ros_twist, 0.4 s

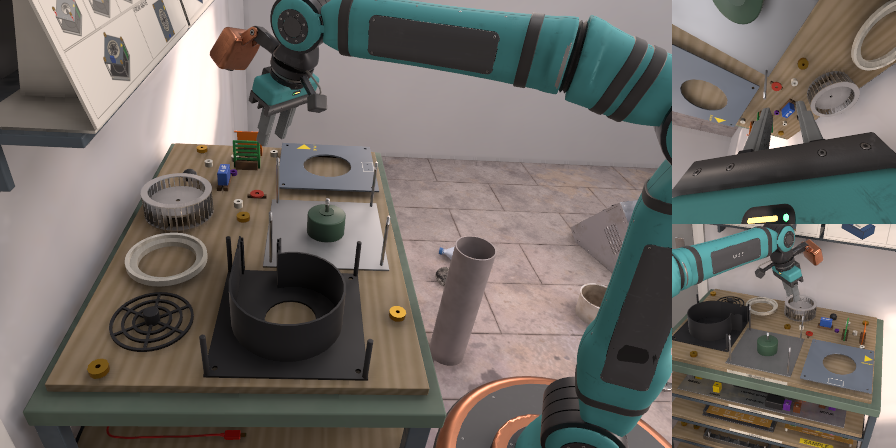R 685 -226 191, 27 -20 -94, 58 81 0, 34. Camera 528 585 560, 3 -83 -56, -99 -8 7

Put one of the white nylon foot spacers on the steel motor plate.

twist: {linear: {x: 0.117, y: -0.027, z: -0.198}, angular: {x: -0.18, y: -0.17, z: -0.55}}
gripper: {position: 0.034}
